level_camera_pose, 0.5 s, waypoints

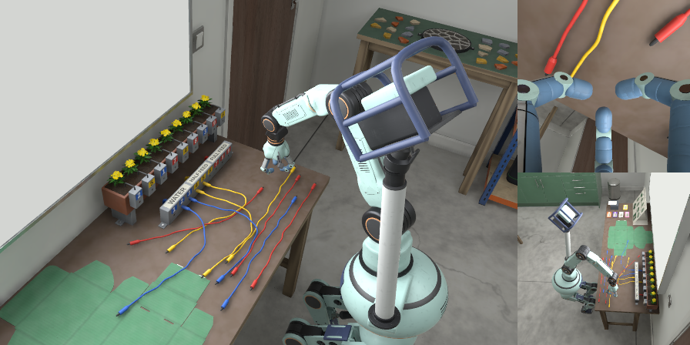R 160 1159 1365, 12 98 14, -93 6 36, 27, tips 0 -21 133, 19 11 133, -19 11 132. Base. Camera 1228, 5 65 75, 100 -8 0
R540790591512598514407506536027t500500500i500500500m500500500 B500500500

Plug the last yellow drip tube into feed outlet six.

R553801601514599509416507554027
